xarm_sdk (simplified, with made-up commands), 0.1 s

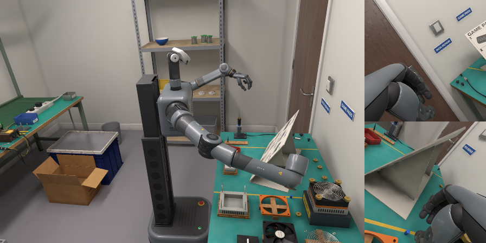R 608 -432 110, 2 8 -100, 38 92 9, 22, tips 17 27 123, 25 66 125, 6 66 124, -13 40 67. L 500 420 269, 37 -22 -90, -86 28 -42, 13, tips 17 -32 124, 25 -62 125, 6 -62 125, -13 -40 67. Base. Camera 278 -1417 910, -13 89 -44, 99 11 -8
right.set_servo_cartesian([608.1, -432.1, 109.8, 175.1, -0.5, 157.8])
right.set_gripper_position(198)
right.move_thumb(16.9, 27.1, 123.1)
right.move_index(25.2, 65.8, 124.5)
right.move_middle(5.6, 66.1, 124.3)
right.move_ring(-13.1, 40.3, 66.8)
left.set_servo_cartesian([499.5, 420.3, 269.1, -154.8, -4.9, -110.2])
left.set_gripper_position(113)
left.move_thumb(17.0, -32.3, 124.0)
left.move_index(24.8, -61.7, 125.1)
left.move_middle(5.6, -61.5, 124.9)
left.move_ring(-13.1, -39.9, 66.9)
base.move(0.0, 0.0, 0.0)

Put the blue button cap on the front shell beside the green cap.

right.set_servo_cartesian([612.5, -427.4, 102.6, 175.1, 0.0, 157.8])
right.set_gripper_position(196)
right.move_thumb(17.0, 27.1, 123.0)
right.move_index(25.2, 66.5, 124.5)
right.move_middle(5.6, 65.3, 124.0)
right.move_ring(-13.1, 40.3, 67.4)
left.set_servo_cartesian([499.1, 420.1, 269.2, -154.7, -4.9, -110.2])
left.set_gripper_position(112)
left.move_thumb(17.1, -32.3, 124.0)
left.move_index(24.4, -61.5, 124.3)
left.move_middle(5.6, -61.1, 124.4)
left.move_ring(-13.1, -39.9, 67.0)
